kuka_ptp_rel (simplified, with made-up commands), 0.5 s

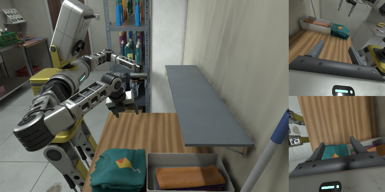R joints 110 74 -91 128 -69 74 -38, 361 -196 1105, 19 42 -89, 98 0 21, 81. L joints 84 76 -96 108 -17 55 -92, 391 168 1073, 0 -96 -27, -100 0 0, 80. Torso joints 443. Base. Camera 462 -931 1559, -3 89 -45, 100 3 -1

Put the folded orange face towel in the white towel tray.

END
